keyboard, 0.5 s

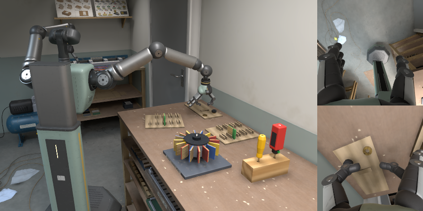R 296 599 1599, -1 100 0, -100 -1 -8, 42, tips 0 -31 129, 23 100 132, 0 28 130, -23 102 130. L -723 400 2072, 0 100 1, 99 0 -12, 126, tips 0 76 145, 23 -74 147, 0 -74 147, -23 -74 147. Base. Camera 678, 0 35 94, 100 1 0

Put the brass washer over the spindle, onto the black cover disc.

R> d1 f16 w1 x1
